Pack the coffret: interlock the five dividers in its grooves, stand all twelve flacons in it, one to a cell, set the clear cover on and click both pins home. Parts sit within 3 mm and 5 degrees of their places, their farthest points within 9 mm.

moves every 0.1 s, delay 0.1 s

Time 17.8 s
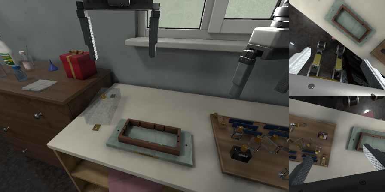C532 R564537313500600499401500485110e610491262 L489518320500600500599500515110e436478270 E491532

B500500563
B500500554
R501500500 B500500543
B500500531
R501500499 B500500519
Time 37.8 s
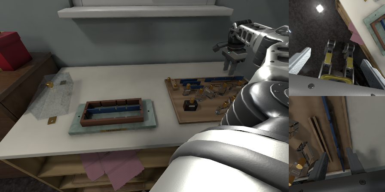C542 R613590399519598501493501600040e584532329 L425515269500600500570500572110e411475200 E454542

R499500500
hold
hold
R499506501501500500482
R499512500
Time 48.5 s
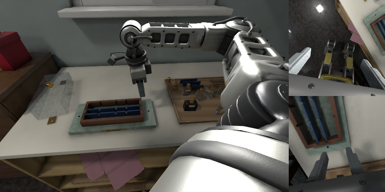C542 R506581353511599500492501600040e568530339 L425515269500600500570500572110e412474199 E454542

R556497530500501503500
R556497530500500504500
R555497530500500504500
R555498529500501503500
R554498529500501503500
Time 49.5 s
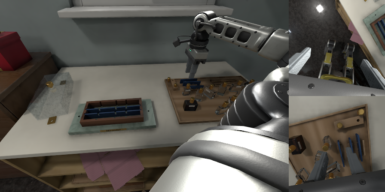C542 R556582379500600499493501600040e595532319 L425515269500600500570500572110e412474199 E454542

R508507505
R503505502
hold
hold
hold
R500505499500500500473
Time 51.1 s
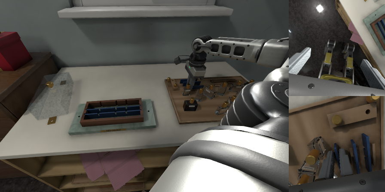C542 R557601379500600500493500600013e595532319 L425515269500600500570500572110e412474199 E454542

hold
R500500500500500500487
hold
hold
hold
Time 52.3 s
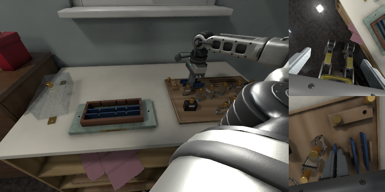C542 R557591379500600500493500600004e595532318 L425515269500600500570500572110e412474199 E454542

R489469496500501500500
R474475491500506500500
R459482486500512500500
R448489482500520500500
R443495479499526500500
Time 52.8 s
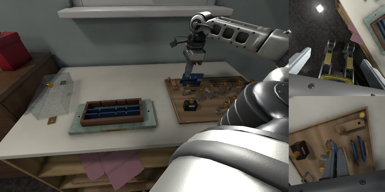C542 R544579374500600500506500600004e592531322 L425515269500600500570500572110e412474199 E454542

R441500479499528500500
R441502479500529501500
R441502479500530501500
R441502479500530500500e464495525 Le500500501
R440502479500529500500
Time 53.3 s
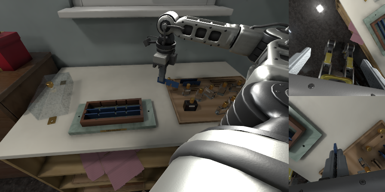C542 R512580363500600500555500584004e576530335 L425515269500600500570500572110e412474199 E454542

R440501479500529501500
R441502479500530501500
R441502480500530501500
R441502479500529500500
R442504479500529500500e444497509
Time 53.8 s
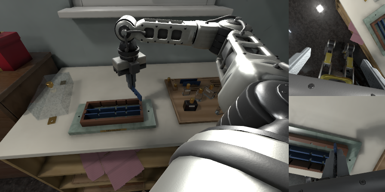C542 R477581351500600500592500539004e549529346 L425515269500600500570500572110e412474199 E454542

R447506481500526501500e449497504
R454509484500521501500
R464512488500512501500
R474514491
R486513495500501500500
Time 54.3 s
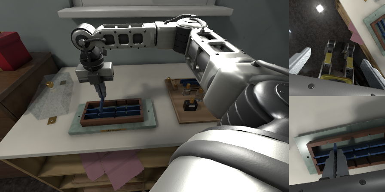C542 R455586343500600500600500510004e527530346 L425515269500600500570500572110e412474199 E454542

R494510498
R499506500
R500502500
hold
hold
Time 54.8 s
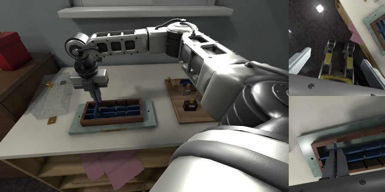C542 R454589343500600500600500510004e526531346 L425515269500600500570500572110e412474199 E454542

R500501500
R500503499
R500505499
R501505500
R501504501
R500503501
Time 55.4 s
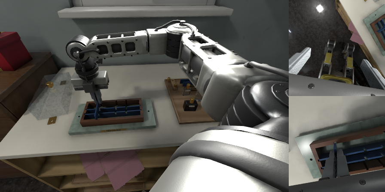C542 R454591343500600500600500510004e526532346 L425515269500600500570500572110e412474199 E454542

R499502501
R499502501
R499502500
R499502499
R500503499
R500504499
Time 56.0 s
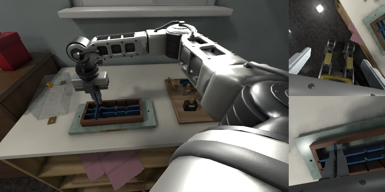C542 R453591343500600500600500510004e525532346 L425515269500600500570500572110e411474199 E454542

R500504500
R500504501
R500506501
R500506500
R500506500
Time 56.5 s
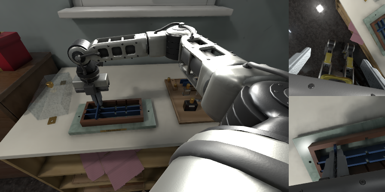C542 R454594343500600500600500510004e525533346 L425515269500600500570500572110e412474199 E454542

R500506500
R500507500
R500507500
R500506500
R500506500
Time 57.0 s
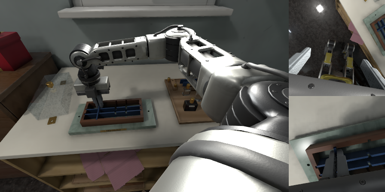C542 R454597343500600500600500510004e525534346 L425515269500600500570500572110e412474199 E454542

R500508500
R500510500
R500512500
R500513500
hold
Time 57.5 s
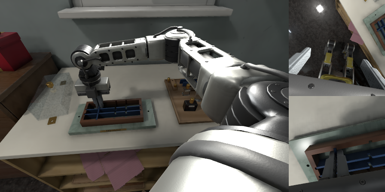C542 R453598343500600498600500510004e525535346 L425515269500600500570500572110e411474200 E454542

R500511499
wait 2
R500506499
R500502499503500500510
R500501499
hold
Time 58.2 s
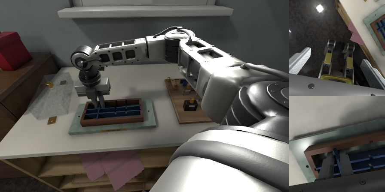C542 R454598342500600499600500510014e525535346 L425515269500600500570500572110e412474199 E454542

hold
R500498501
R500493501
R501487501
R505480502
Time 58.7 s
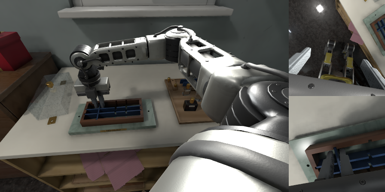C542 R454594343500600500600500510014e526534346 L425515269500600500570500572110e412474199 E454542

R512475504500500500526
R527476510499505500500
R541480517499512500500
R552488522500519500500e550494499
R556494523500523500500e554497495
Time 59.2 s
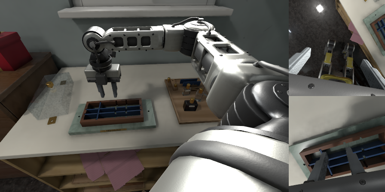C542 R470585349500600500600500494040e543530346 L425515269500600500570500572110e412474199 E454542

R559499523500525500500e555499490
R559500523500526500500
R558500523500526499500
R558500524499525499500
R559501524499525500500
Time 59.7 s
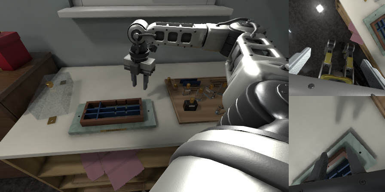C542 R502584362500600500586500449040e570530339 L425515269500600500570500572110e412474199 E454542

R559501524500526500500
R559500524500526499500
R558500524500525499500
R558500524500525499500
R558501523500526500500
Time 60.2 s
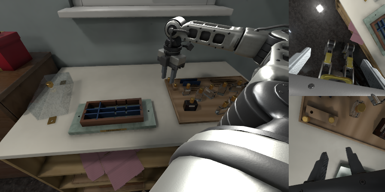C542 R536584376500600499549500413040e587532327 L425515269500600500570500572110e412474199 E454542

R558501523500526500500
R558501523501525499500
R553502521501523499500
R547505519500520500500e504504495 Le500500499
R538507515500512500500
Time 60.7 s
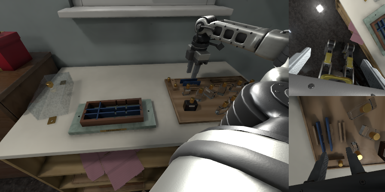C542 R564586386499600500509500400040e593532320 L425515269500600500570500572110e412474199 E454542

R528508512
R517509507
R508508504
R503505501
hold
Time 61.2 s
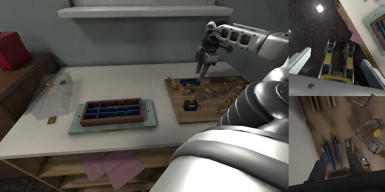C542 R571589389500600500508500400040e593532320 L425515269500600500570500572110e412474199 E454542

R499500500
hold
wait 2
R500506500500500500475
R500513500
R500520500500501500500
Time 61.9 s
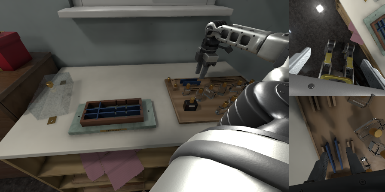C542 R571591389500600500508500400022e593532321 L425515269500600500570500572110e412474199 E454542

R500524500
R500520500
R500513500
R500507500
hold
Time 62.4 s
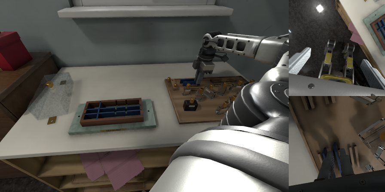C542 R571600389500600500507500400015e592532321 L425515269500600500570500572110e412474199 E454542

hold
R500500500500500500485
hold
hold
hold
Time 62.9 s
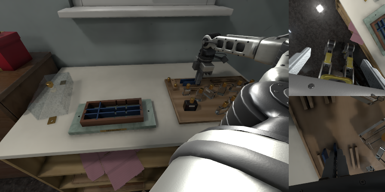C542 R571601389500600500507500400004e592532321 L425515269500600500570500572110e412474199 E454542

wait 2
R500494500
R500486500
R498477499
R495470498
R483470492499497500500
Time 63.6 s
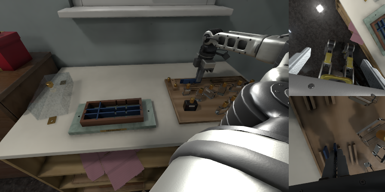C542 R570592389500600500507500400004e593532320 L425515269500600500570500572110e412474199 E454542

R469475486500493500500
R454482480500484500500
R446488476500475500500
R441494473499470500500
R440498473499469500500
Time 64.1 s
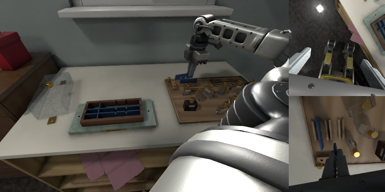C542 R549583380500600501535500406004e592531322 L425515269500600500570500572110e412474199 E454542

R441499473499469500500
R441499473500469500500
R441498473500469501500
R441498473500469501500e470496523 Le499500500
R441499473499470500500
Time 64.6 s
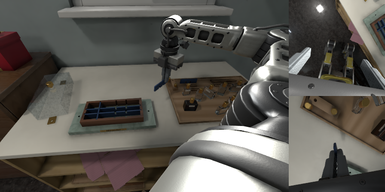C542 R514582364500600500584500445004e579531333 L425515269500600500570500572110e412474199 E454542

R441498474500470500500
R441500473500469500500
R442500474500470501500
R446503476499473501500
R452506478499477501500e455498511
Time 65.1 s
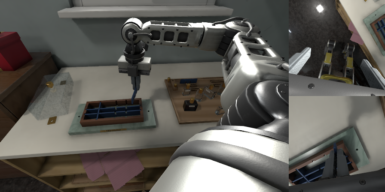C542 R483582350500600500600500497004e555530344 L425515269500600500570500572110e411474199 E454542

R462510483500486501500e464499506
R472513488 Le501501500
R484513493500499500500
R493509497
R499507499
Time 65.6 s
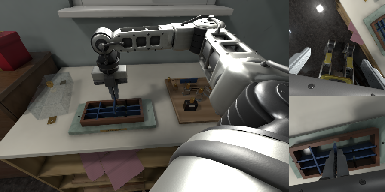C542 R470588344500600500599500510004e542530347 L425515269500600500570500572110e412474199 E454542

hold
hold
hold
R500501500
R501503500
R501505499
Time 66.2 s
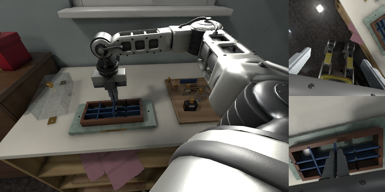C542 R470590344500600500599500510004e542530347 L425515269500600500570500572110e412474199 E454542

R501505500
R501504501
R501502502
R499502501
hold
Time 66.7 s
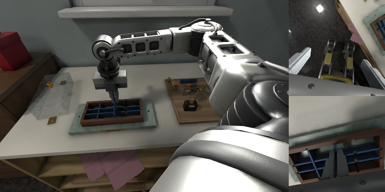C542 R470591344500600499599500510004e542531347 L425515269500600500570500572110e412474199 E454542

R498503500
R499503499
R500503499
R501503500
R500503501
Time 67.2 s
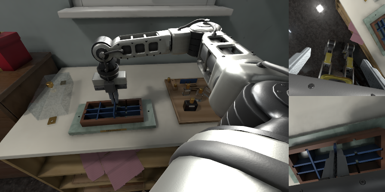C542 R470592344500600500599500510004e542531347 L425515269500600500570500572110e412474199 E454542

R500504501
R500505500
R500507500
R500507500
R500506500
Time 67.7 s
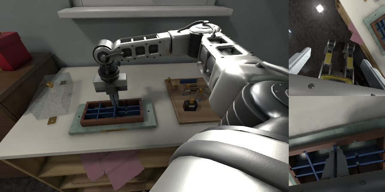C542 R470595344500600500599500510004e542532347 L425515269500600500570500572110e412474199 E454542

R500506500
R500506500
R500506500
R500506500
R500506500
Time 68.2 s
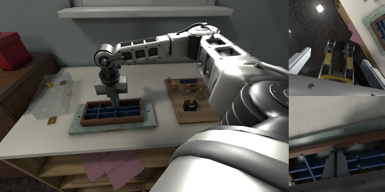C542 R470598344500600500599500510004e542533347 L425515269500600500570500572110e412474199 E454542

R500506500
R500508500
R500510500
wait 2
R500506500
R500502500500500500510
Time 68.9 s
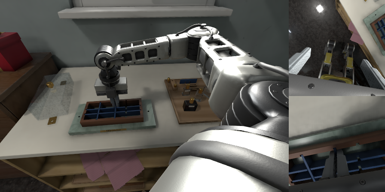C542 R470598344500600500599500510004e541534347 L425515269500600500570500572110e411474200 E454542

R500501500
hold
hold
R500498501
R500494501
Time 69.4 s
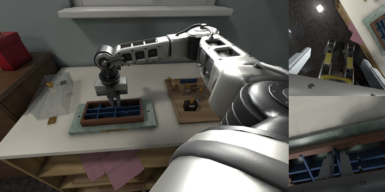C542 R470598344500600500599500510014e542534347 L425515269500600500570500572110e412474199 E454542

R501487501
R505480502
R511475505500501500526
R525476513500507500500
R538481520500513500500
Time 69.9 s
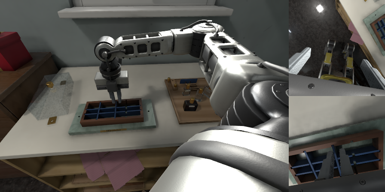C542 R474589346500600500600500509031e548530346 L425515269500600500570500572110e412474199 E454542

R548489526500520500500
R553494528500526500500
R555498529500529500500
R556500529500529500500
R556501529500529499500
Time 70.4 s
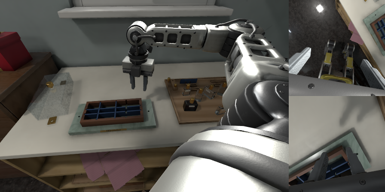C542 R503585361499600500592501461040e572531338 L425515269500600500570500572110e412474199 E454542

R555501529500529499500
R555502529500529500500
R555502530500529500500
R555501530500529500500
R555501529500529499500
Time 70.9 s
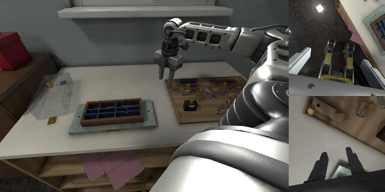C542 R530585376499600500563500422040e586531328 L425515269500600500570500572110e411474199 E454542

R555501529500529499500
R554502528500528500500
R550503526500526500500
R544505523501522499500
R534507519501513499500
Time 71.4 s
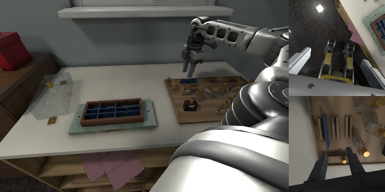C542 R558586390499600499517499401040e589531325 L425515269500600500570500572110e412474199 E454542

R526509514
R516510509
R507508505500500500500
R502505501
R500502500
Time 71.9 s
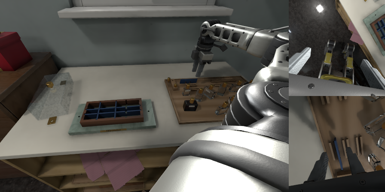C542 R568591396500600500509500400040e588532326 L425515269500600500570500572110e412474199 E454542

hold
hold
R499505500500500500482
R499511500
R499518500
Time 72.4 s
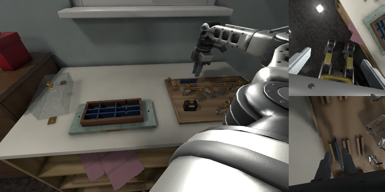C542 R568593395500600500509500400022e588532326 L425515269500600500570500572110e412474199 E454542

R499521500
R499517500
R500511500
R500506500
R500503500
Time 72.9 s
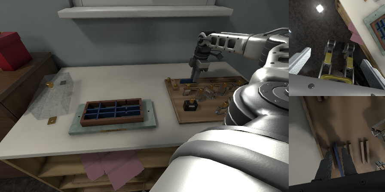C542 R568601395500600500509500400022e587532327 L425515269500600500570500572110e412474199 E454542

R500501500
hold
R500500500500501500478
hold
hold
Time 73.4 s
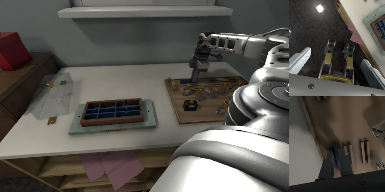C542 R568601395500600500508500400004e587532327 L425515269500600500570500572110e412474199 E454542

hold
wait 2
R500494500
R499486499
R493477496
R484472491500498500500
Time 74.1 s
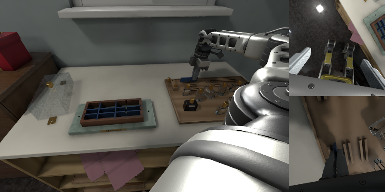C542 R567595395500600500508500400004e588532326 L425515269500600500570500572110e412474199 E454542

R470474482500490500500
R457479475500480500500
R450486471500473500500
R448492469500469500500
R446495469499468500500
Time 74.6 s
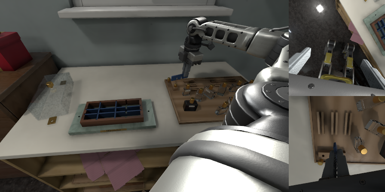C542 R542585380500600501549501413004e589531325 L425515269500600500570500572110e412474199 E454542

R446497469499468500500
R446497469499468500500
R447497469500468500500
R447496469500468500500
R447497469499468500500e472500519 Le500500499
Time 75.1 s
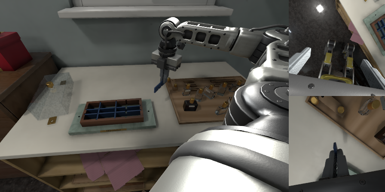C542 R516584366501600501587500450004e580532333 L425515269500600500570500572110e412474199 E454542

R447497469499468501500
R447497470500468501500
R449501470500470500500
R453504473500473500500
R462508478500483501500
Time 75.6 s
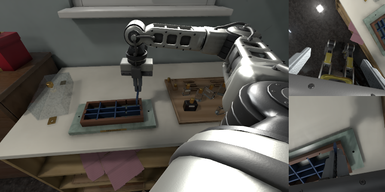C542 R489583350501600500600499505004e560533343 L425515269500600500570500572110e412474199 E454542

R473512484
R485513491
R493510496
R498506499
hold
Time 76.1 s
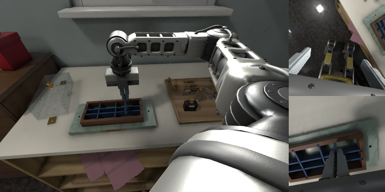C542 R481589345500600500600500510004e553535345 L425515269500600500570500572110e412474199 E454542

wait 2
R500501500
R500503499
R500505498
R501505498
R501503500
